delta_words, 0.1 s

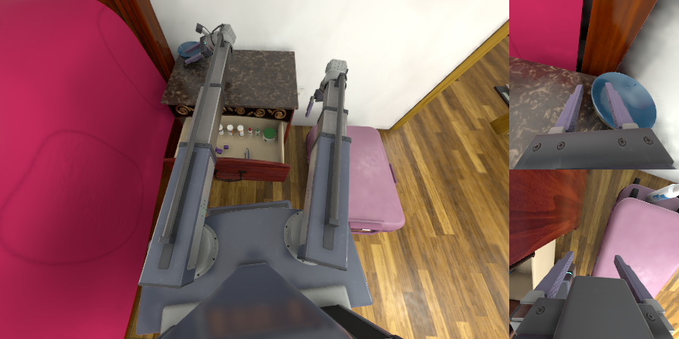R 310 678 633, 0 100 0, 99 0 10, 80. L -332 545 881, -89 44 9, -7 -32 95, 42. Camera 880, 0 90 43, 100 0 0

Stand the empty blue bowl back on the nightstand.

L right 7 up 26 near 8 tipaway 2 tipleft 7
